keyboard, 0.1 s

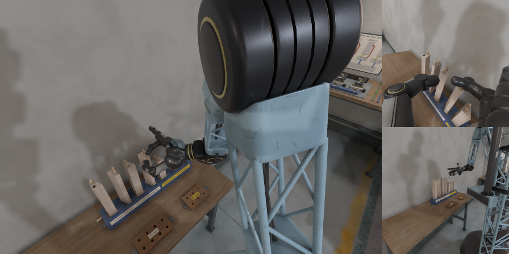R -179 535 457, -95 30 11, 6 -17 98, 23, tips 0 -25 158, 30 125 157, 0 22 161, -30 124 157. Base. Camera 908, 0 64 77, 100 0 0

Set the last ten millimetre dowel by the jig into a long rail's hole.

> a5 f1 s14 i1 q1 l4
